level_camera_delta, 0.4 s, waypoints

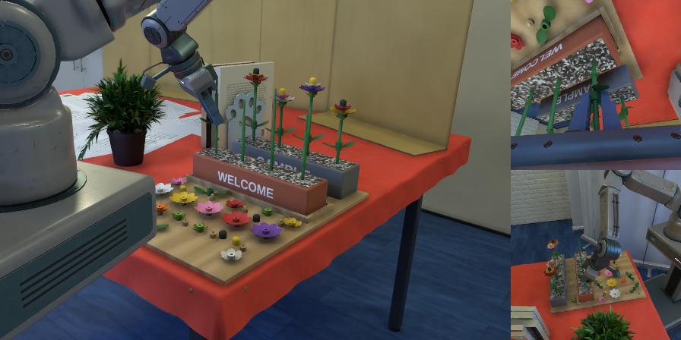R -76 285 1100, 45 87 21, -43 0 90, 13. Base. Camera 442, 1 34 94, 100 -4 0

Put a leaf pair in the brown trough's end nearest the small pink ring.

R500532500501495500496 B500500500
